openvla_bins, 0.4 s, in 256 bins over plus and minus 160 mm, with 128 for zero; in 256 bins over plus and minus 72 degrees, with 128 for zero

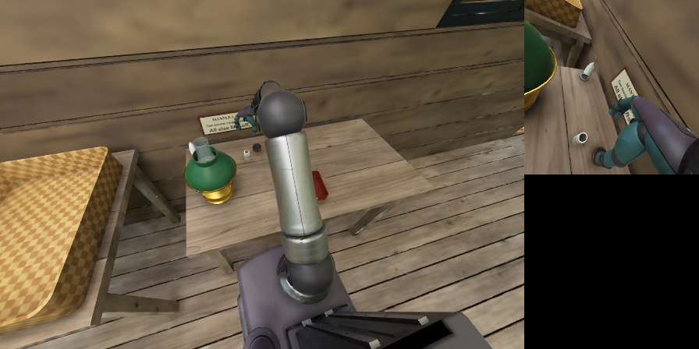R -75 -214 839, 0 61 79, -87 -38 30, 73, tips 15 3 125, 24 91 125, 6 91 126, -10 40 66, -22 39 59. Base. Head -17 52. Camera 729, 0 -62 -79

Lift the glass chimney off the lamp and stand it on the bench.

96 131 43 128 121 118 195 128 128 128 128 128 128 128 128 128 128 128 128 128 128 128 128 128 128 128 128
